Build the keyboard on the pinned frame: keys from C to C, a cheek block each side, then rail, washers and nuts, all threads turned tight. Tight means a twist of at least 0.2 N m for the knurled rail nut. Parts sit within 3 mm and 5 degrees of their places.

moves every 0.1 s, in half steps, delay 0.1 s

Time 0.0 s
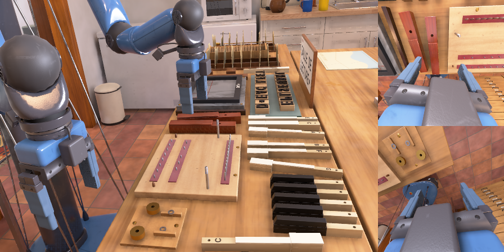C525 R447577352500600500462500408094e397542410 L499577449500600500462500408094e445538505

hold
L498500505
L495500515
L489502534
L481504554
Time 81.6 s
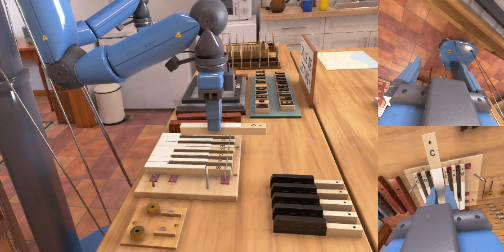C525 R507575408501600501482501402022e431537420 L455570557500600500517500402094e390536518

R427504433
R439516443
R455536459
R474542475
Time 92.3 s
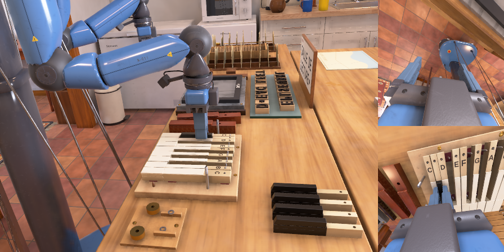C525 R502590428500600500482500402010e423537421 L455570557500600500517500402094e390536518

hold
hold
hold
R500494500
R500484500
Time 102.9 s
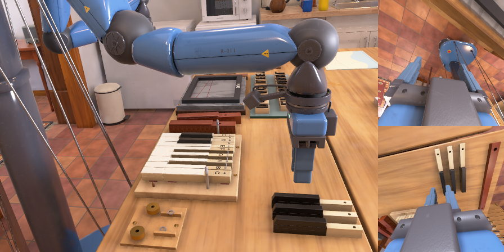C525 R546584368500600500482500402024e473520400 L455570557500600500517500402094e390536518

R501512497
R500502500
hold
hold
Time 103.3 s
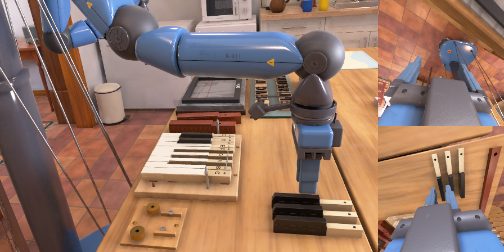C525 R547587366500600500482500402024e474519399 L455570557500600500517500402094e390536518

R500510500
R500520500
R501524502
R501524502
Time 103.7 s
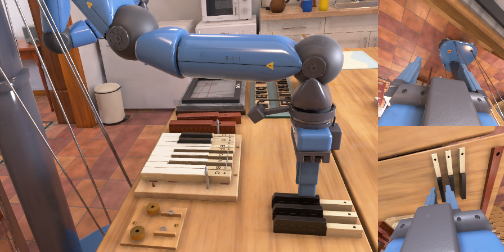C525 R547589367500600500482500402024e474519399 L455570557500600500517500402094e390536518

R498522501
R498518501
hold
R500502500
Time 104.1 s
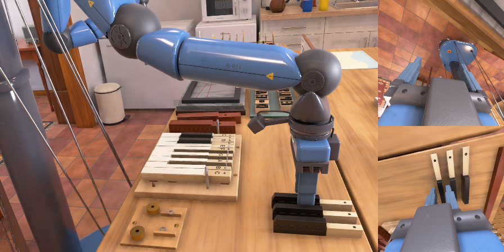C525 R547594367500600500482500402024e475518398 L455570557500600500517500402094e390536518

R500500500500498500483
hold
hold
hold
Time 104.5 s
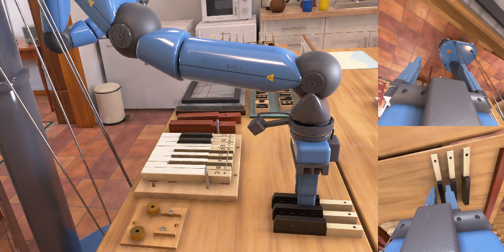C525 R547594367500600500483500402019e475518398 L455570557500600500517500402094e390536518

hold
hold
hold
R500490500
R500476500
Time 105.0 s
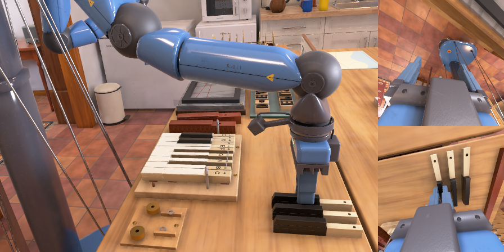C525 R547594367500600500483500401010e475518398 L455570557500600500517500402094e390536518

R498456501
R496438501
R488426509
R476426521
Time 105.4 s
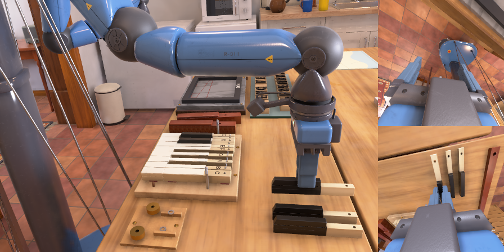C525 R546583367501600500483500401010e473519399 L455570557500600500517500402094e390536518

R455450542
R437476557
R424492568
R419498572
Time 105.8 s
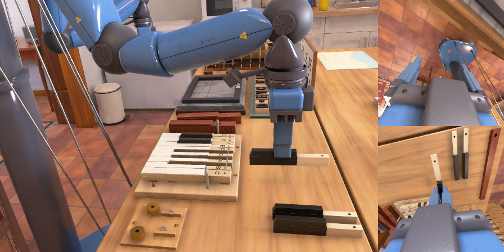C525 R536574377501600500483500401010e464526405 L455570557500600500517500402094e390536518

R418502574501502502500
R416502575
R416502575
R419502572
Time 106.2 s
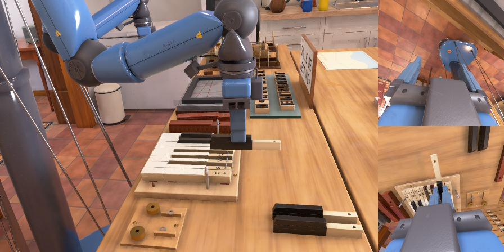C525 R518574393500600499482500402010e446534414 L455570557500600500517500402094e390536518

R423504568
R429510564
R446526549
R463540533
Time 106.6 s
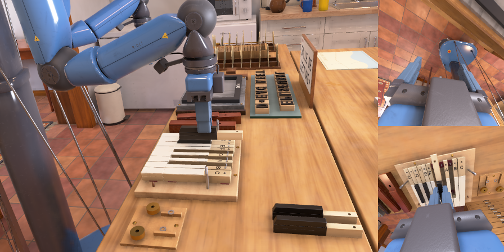C525 R502575408500600499482499402010e428537420 L455570557500600500517500402094e390536518

R480538516
R494528506
R501516502
R500506500
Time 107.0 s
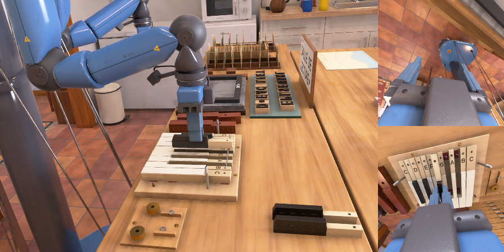C525 R499583411500600500482500402010e421537421 L455570557500600500517500402094e390536518

hold
hold
R500502500
R500508500
R500512500
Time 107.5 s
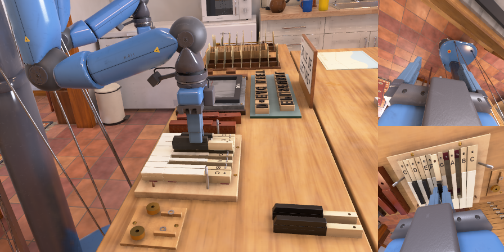C525 R499583411500600500482500402010e421537421 L455570557500600500517500402094e390536518

R500512500
R500514500
R500518500
R500520500
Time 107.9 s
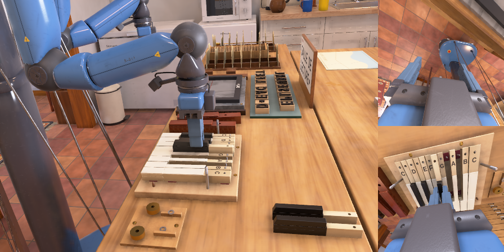C525 R499586411500600500482500402010e420537421 L455570557500600500517500402094e390536518

R500516500
R500508500
hold
R500500500
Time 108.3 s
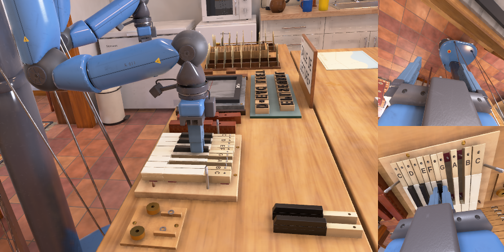C525 R499590411500600500482500402010e420537421 L455570557500600500517500402094e390536518

hold
R500500500500500500505
hold
hold
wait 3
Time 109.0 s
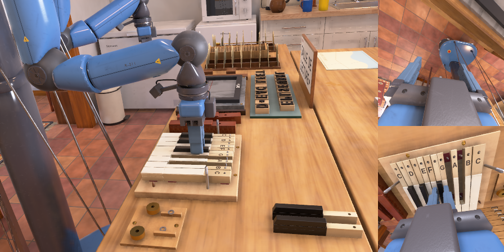C525 R499590411500600500482500402015e420537421 L455570557500600500517500402094e390536518

R500498500
R500490500
R500478500
R505464492
R517454481500500500509
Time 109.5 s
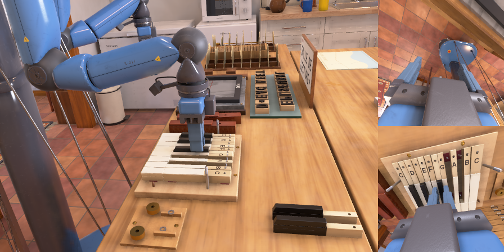C525 R499588411500600500482500402015e420537421 L455570557500600500517500402094e390536518

R532462465
R546478451
R559492438
R566498429
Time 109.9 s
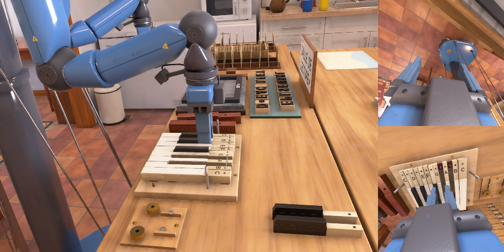C525 R505580404500600500482500402025e429537420 L455570557500600500517500402094e390536518

R568500424
R570498424
R570498424
R568498424
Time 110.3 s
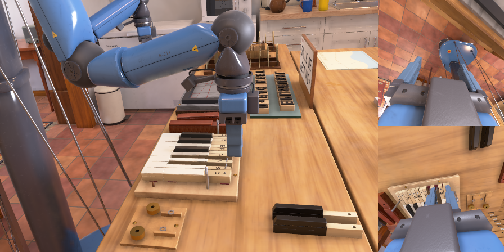C525 R520580387500600500482500402024e446534413 L455570557500600500517500402094e390536518

R567498427
R564500430
R558504437
R551508446
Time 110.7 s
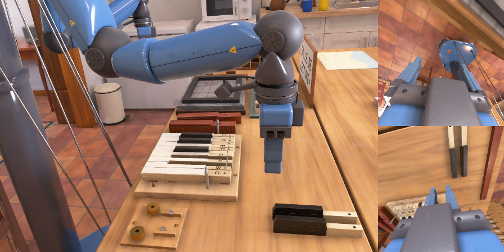C525 R535580371500600500482500402024e462527403 L455570557500600500517500402094e390536518

R543518455
R533528463
R520528478
R508522493
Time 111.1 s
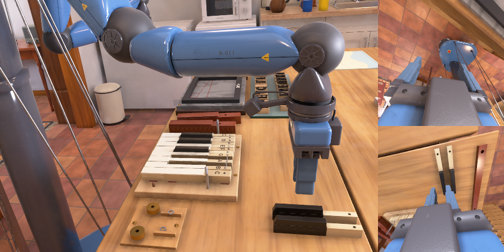C525 R544584360500600500482500402024e473518396 L455570557500600500517500402094e390536518

R502512499
hold
hold
R500510500
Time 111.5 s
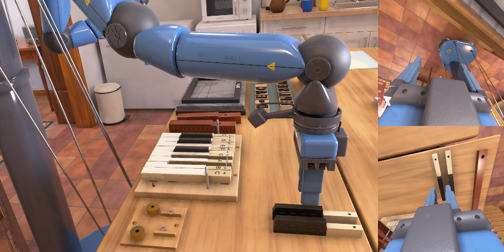C525 R545587359500600500482500402024e475517395 L455570557500600500517500402094e390536518

R500520500
R500524500
R500524500
R498522501
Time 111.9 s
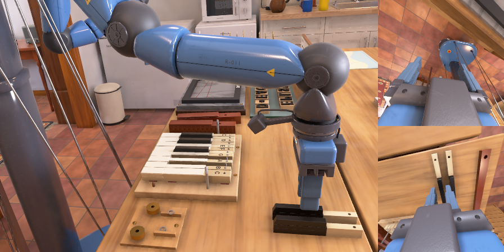C525 R545591359500600500482500402024e475516395 L455570557500600500517500402094e390536518

R498518501
hold
hold
R500500500500500500483
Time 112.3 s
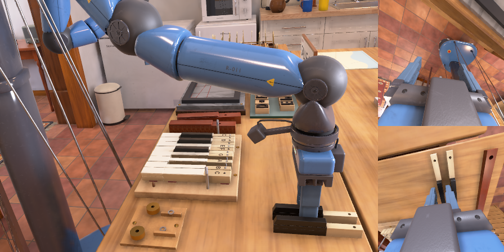C525 R545594359500600500482500402024e476516394 L455570557500600500517500402094e390536518

hold
hold
hold
hold
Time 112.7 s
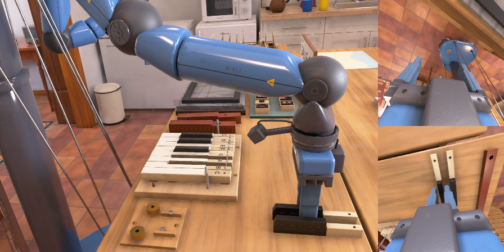C525 R545595359500600500482500402012e476516394 L455570557500600500517500402094e390536518

hold
R500498500
R500488500
R500476500
R500456500
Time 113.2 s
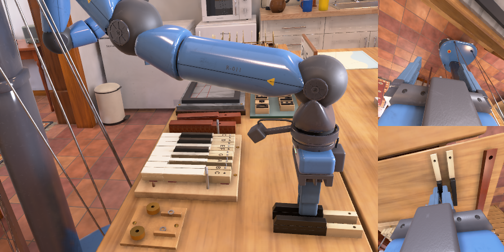C525 R545593359500600500482500402010e476516394 L455570557500600500517500402094e390536518

R496438501
R487426511
R475428524
R455450542
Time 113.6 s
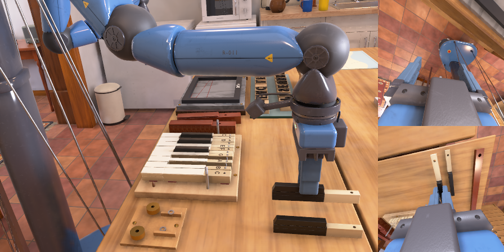C525 R544581360500600500482500402010e473519396 L455570557500600500517500402094e390536518

R438476558
R425494569
R420500573
R419502576
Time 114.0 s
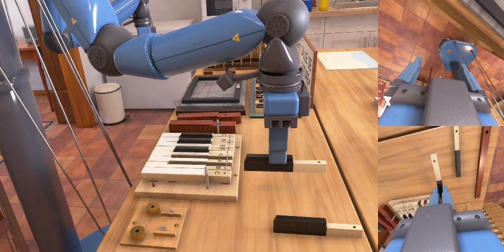C525 R532574371500600500482500402010e460528404 L455570557500600500517500402094e390536518

R419502576
R419502576
R418502574
R421504571
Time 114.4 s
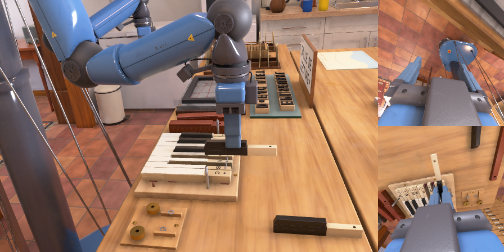C525 R515574388500600499482499402010e442535414 L455570557500600500517500402094e390536518

R430508566
R446526551
R463542534
R481540518
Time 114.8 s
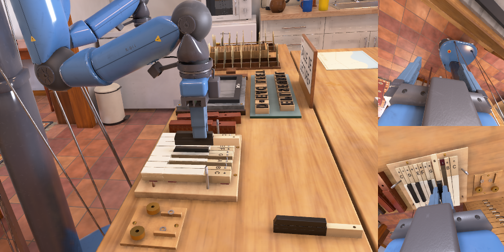C525 R500576402500600499482499402010e425537421 L455570557500600500517500402094e390536518

R493528505
R498514501
hold
hold
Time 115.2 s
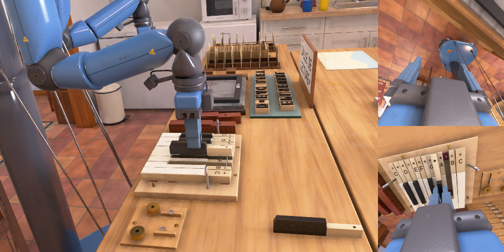C525 R498583404500600500482500402010e421537422 L455570557500600500517500402094e390536518

hold
R500504500
R500510500
R500512500
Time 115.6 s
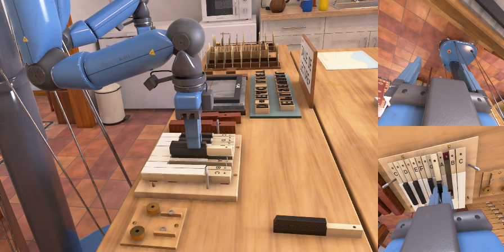C525 R498583405500600500482500402010e421537422 L455570557500600500517500402094e390536518

R500512500
R500516500
R500518500
R500518500
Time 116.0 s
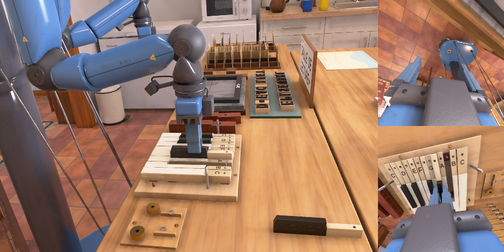C525 R498587405500600500482500402010e420537422 L455570557500600500517500402094e390536518

R500516500
R500510500
hold
hold
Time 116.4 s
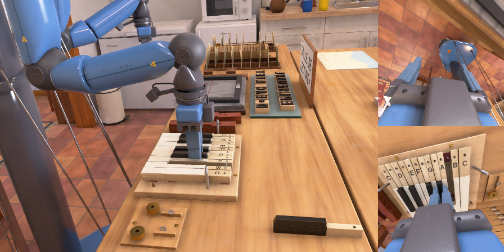C525 R498590405500600500482500402010e420537422 L455570557500600500517500402094e390536518

hold
R500500500499500498505
hold
hold
hold
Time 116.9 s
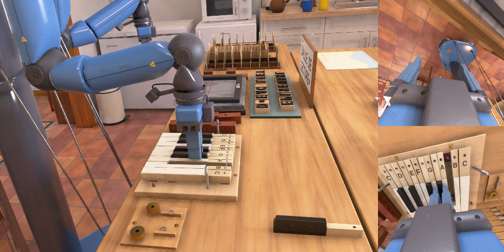C525 R498590405501600500482500402015e419537422 L455570557500600500517500402094e390536518

R500494500
R500484500
R505470496
R510456488
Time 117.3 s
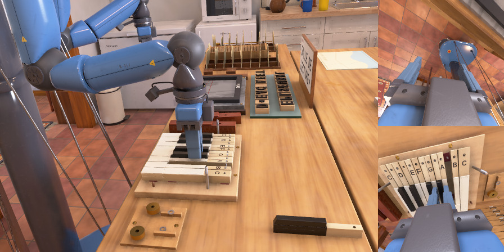C525 R498589405501600500482500402015e419537422 L455570557500600500517500402094e390536518

R523456475500500500509
R539470456
R553486441
R562494431
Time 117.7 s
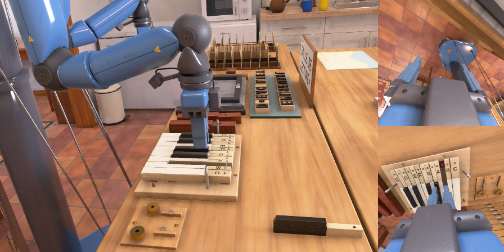C525 R503580399501600500482500402015e427537420 L455570557500600500517500402094e390536518

R569498426
R570500422
R570500422500500500500
R570498422
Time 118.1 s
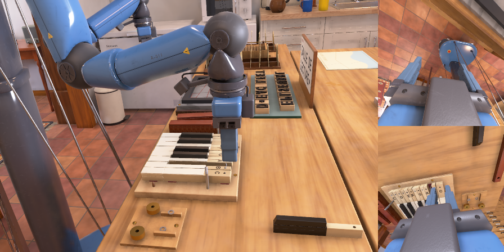C525 R517580383500600500482500402024e444535413 L455570557500600500517500402094e390536518

R568498424
R565498428
R560500431
R554504438
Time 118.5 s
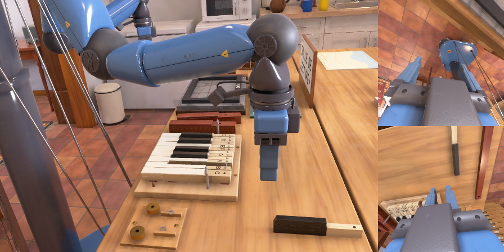C525 R532580366500600500482500402024e461527402 L455570557500600500517500402094e390536518

R547512449
R539524456
R527530469
R514526486
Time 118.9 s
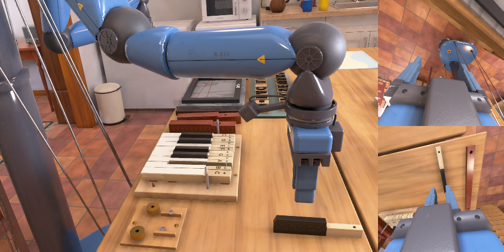C525 R542583353500600500482500402024e473518393 L455570557500600500517500402094e390536518

R505518496
hold
hold
hold
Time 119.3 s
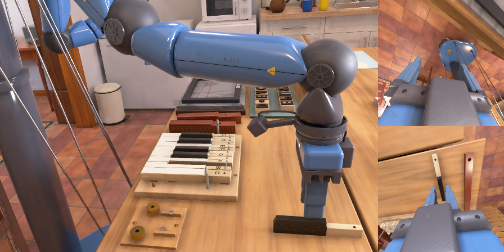C525 R544587351500600500482500402024e476515391 L455570557500600500517500402094e390536518

hold
R500510500
R498522501
R499526503
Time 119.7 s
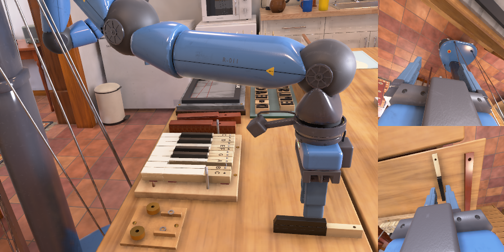C525 R544588351500600500482500402024e476515391 L455570557500600500517500402094e390536518

R501524502
R500522500
R500518500
R500508500
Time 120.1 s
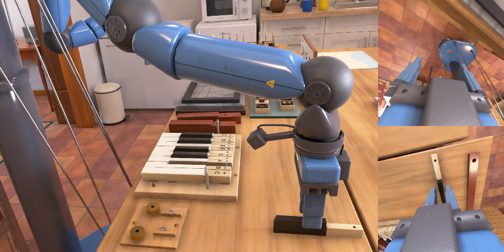C525 R544593352500600500482500402024e477514390 L455570557500600500517500402094e390536518

hold
R500500500501500502483
hold
hold
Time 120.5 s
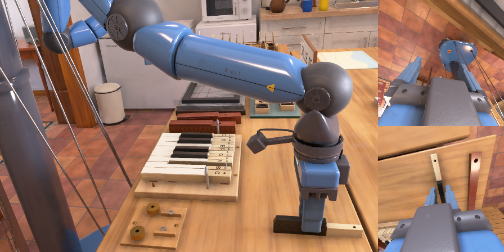C525 R544595352500600500482500402024e478513390 L455570557500600500517500402094e390536518

R498500501
hold
hold
R500498500
R500488500
